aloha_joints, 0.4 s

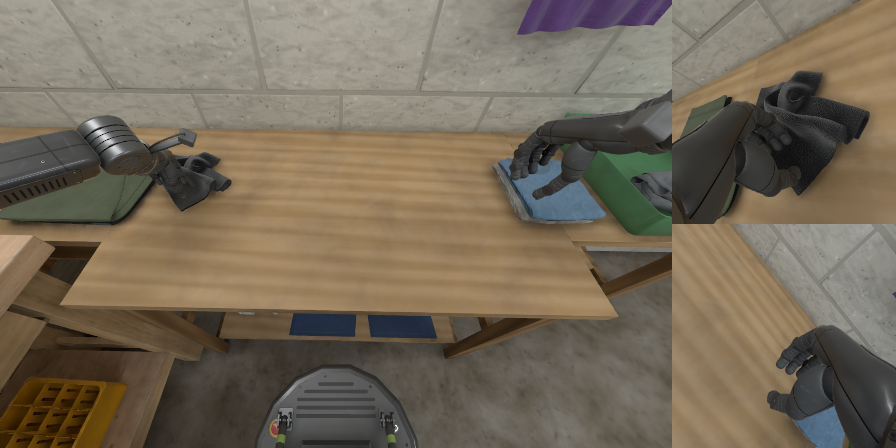R joints 106 82 -75 123 -93 74 -154, 437 -317 982, 0 0 -100, 96 29 0, 30, tips 15 24 125, 21 69 126, 4 69 126, -13 70 122, -27 72 109. L joints 109 62 -113 97 57 -60 73, 579 386 825, 0 0 -100, -90 -43 0, 30, tips 15 -25 124, 21 -69 125, 4 -69 125, -13 -70 121, -27 -72 109. Torso joints 195. Base. Head 0 46. Camera 144 0 1269, 59 0 -81, 0 -100 0
[1.908, 1.074, -1.977, 1.691, 0.999, -1.052, 1.282, 0.31, 0.015, -0.025, 0.124, 0.021, -0.069, 0.125, 0.004, -0.069, 0.125, -0.013, -0.070, 0.121, -0.027, -0.072, 0.109, 1.845, 1.423, -1.317, 2.138, -1.621, 1.293, -2.688, 0.31, 0.015, 0.024, 0.125, 0.021, 0.069, 0.126, 0.004, 0.069, 0.126, -0.013, 0.070, 0.122, -0.027, 0.072, 0.109, 0.195, 0.000, 0.000, 0.000, 0.001, 0.799]

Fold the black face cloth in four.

[1.856, 1.067, -1.985, 1.677, 0.947, -1.023, 1.323, 0.31, 0.015, -0.024, 0.124, 0.021, -0.069, 0.125, 0.004, -0.069, 0.126, -0.013, -0.070, 0.122, -0.027, -0.072, 0.109, 1.846, 1.424, -1.317, 2.139, -1.620, 1.294, -2.688, 0.31, 0.015, 0.024, 0.125, 0.021, 0.069, 0.126, 0.004, 0.069, 0.126, -0.013, 0.070, 0.122, -0.028, 0.072, 0.109, 0.195, 0.000, 0.000, 0.000, -0.002, 0.798]
